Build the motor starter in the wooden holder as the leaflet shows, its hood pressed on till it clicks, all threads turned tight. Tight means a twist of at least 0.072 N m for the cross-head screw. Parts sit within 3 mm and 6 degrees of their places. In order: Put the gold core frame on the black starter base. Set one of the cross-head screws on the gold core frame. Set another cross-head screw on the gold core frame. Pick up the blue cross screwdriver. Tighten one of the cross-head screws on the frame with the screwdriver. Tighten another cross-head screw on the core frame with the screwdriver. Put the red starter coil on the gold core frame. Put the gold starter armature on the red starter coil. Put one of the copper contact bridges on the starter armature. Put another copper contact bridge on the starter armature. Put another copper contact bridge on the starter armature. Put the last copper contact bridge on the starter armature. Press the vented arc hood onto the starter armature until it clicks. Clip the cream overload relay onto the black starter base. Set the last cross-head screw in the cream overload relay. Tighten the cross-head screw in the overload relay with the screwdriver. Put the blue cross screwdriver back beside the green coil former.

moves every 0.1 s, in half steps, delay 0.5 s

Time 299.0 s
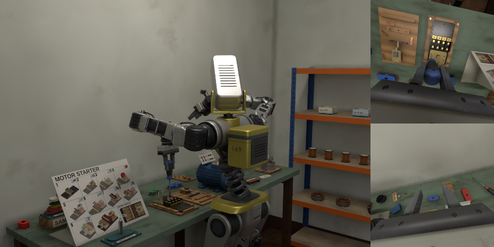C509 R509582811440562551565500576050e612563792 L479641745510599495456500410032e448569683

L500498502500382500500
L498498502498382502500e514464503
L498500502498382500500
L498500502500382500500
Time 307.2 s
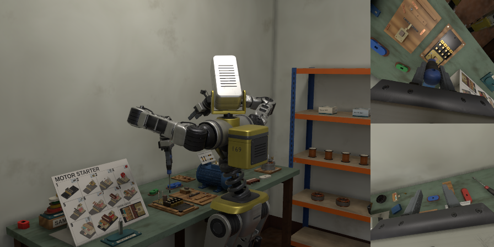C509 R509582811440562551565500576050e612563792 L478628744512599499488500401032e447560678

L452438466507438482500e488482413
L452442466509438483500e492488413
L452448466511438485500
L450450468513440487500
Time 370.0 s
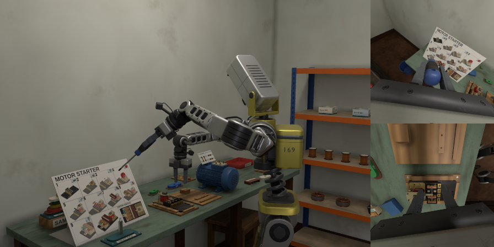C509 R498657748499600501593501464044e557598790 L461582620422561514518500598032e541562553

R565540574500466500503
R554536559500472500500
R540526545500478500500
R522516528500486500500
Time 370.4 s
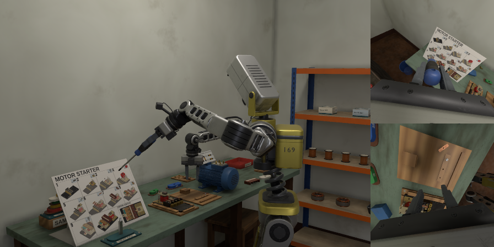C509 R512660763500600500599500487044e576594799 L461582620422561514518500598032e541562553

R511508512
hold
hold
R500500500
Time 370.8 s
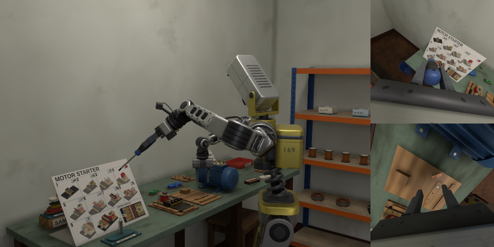C509 R524667777500600500600500509047e590590801 L461582620422561514518500598032e541562553

hold
hold
R500518500
R500536500
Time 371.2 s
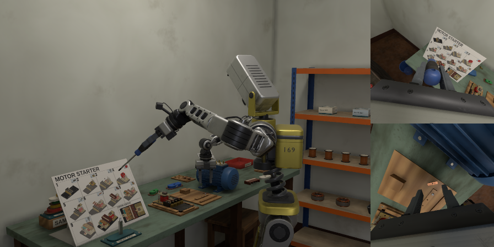C509 R526669780500600500599500514047e591589801 L461582620422561514518500598032e541562553

R500548500
R498548499
R500544500
R500536500
R500524500
R500514500
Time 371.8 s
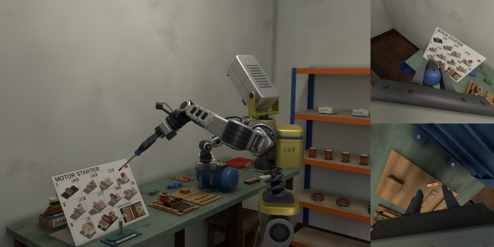C509 R526674780500600500599500513047e589591801 L461582620422561514518500598032e541562553

R500508500
hold
R500500500
hold
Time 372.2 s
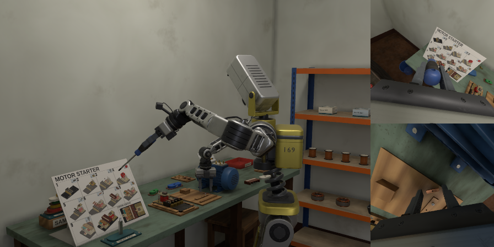C509 R526683780500600500599500514047e587595800 L461582620422561514518500598032e541562553

hold
R500498500500500500460
R500500500500500500460
R500500500500500500461
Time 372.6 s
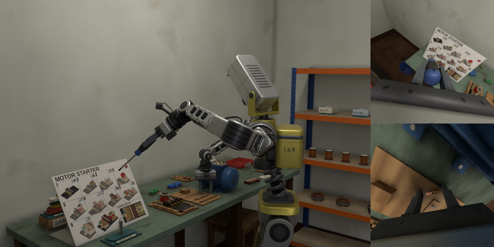C509 R526684780500600500599500513047e587595800 L461582620422561514518500598032e541562553

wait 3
R500486500
R497472498
R487460486500506500500
R476456471498516499500
R457456453500524500500e462504495
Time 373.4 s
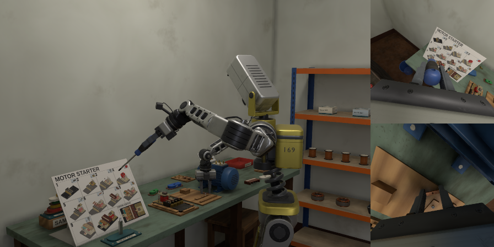C509 R526684780500600500599500513033e587595800 L461582620422561514518500598032e541562553

R445460440501532498500
R439468431501536498500
R438476428500538500500
R436482427500538500500
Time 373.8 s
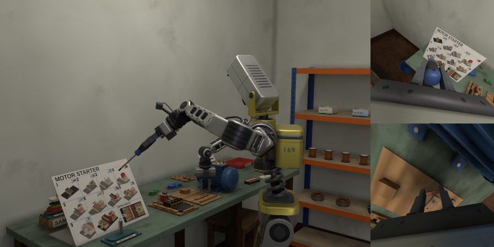C509 R525678778500600500599500510033e586594800 L461582620422561514518500598032e541562553

R435488428500538500500
R434496427500538500500
R435502426499538502500
R436508427499538502500e426522446
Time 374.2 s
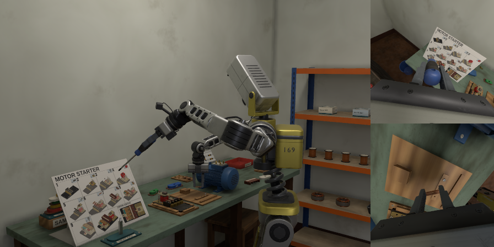C509 R513670765500600500599500487033e573598797 L461582620422561514518500598032e541562553

R439514431502536501500e429516444
R449518443502530501500
R464516458500522500500
R480510476499514502500
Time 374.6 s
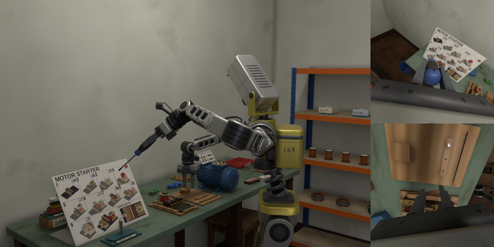C509 R497668747501600500590499456033e556604788 L461582620422561514518500598032e541562553

R491506489499506502500
hold
R498500499500500500500
hold
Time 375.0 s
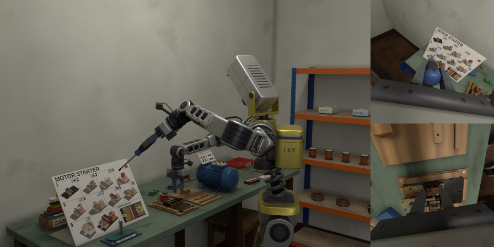C509 R487671735501600500578500438033e544607777 L461582620422561514518500598032e541562553

hold
hold
R500502500
R500506500501502498500
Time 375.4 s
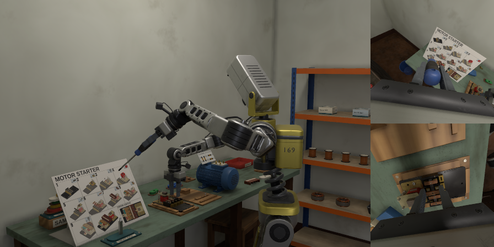C509 R485672733500600500576500435033e543608776 L461582620422561514518500598032e541562553

R500510500
R500514500
R500516500
R500516500
R500510500
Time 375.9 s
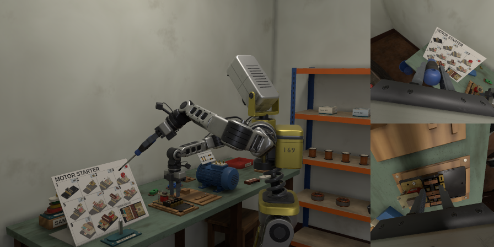C509 R485672733500600500576500435033e543608776 L461582620422561514518500598032e541562553

hold
hold
R500502500500500500510
R500502500500500500505
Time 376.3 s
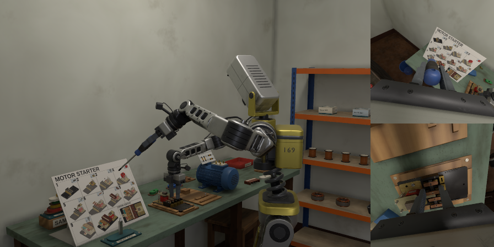C509 R485676733501600501576500435033e543609775 L461582620422561514518500598032e541562553

hold
hold
R500492500
R500476500
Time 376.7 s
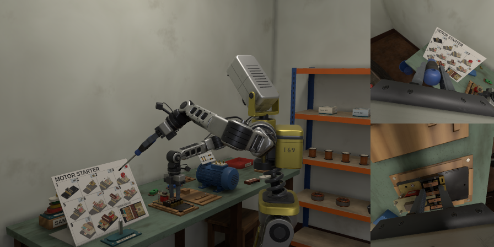C509 R485676733501600501576500435042e543609775 L461582620422561514518500598032e541562553

R500456500
R500444500
R500444500
R500450500
